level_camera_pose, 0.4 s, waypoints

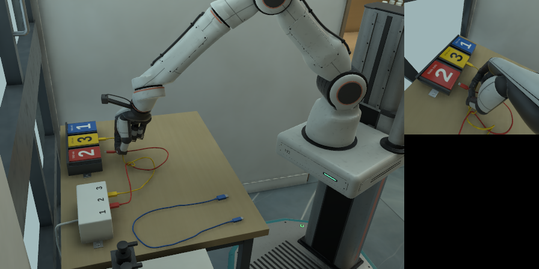R -242 737 1074, -19 95 -25, -31 18 93, 0, tips 24 58 155, 27 75 157, 9 64 89, -14 61 80, -31 59 73. Base. Camera 773, 2 52 85, 100 -4 0
R439684519481595475469518593000t500500500i500500500m500500500r500500500l500500500 B500500500

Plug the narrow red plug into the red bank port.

R439684519480595475470518593000t501510495i501490494m500501498r500501498l500501498
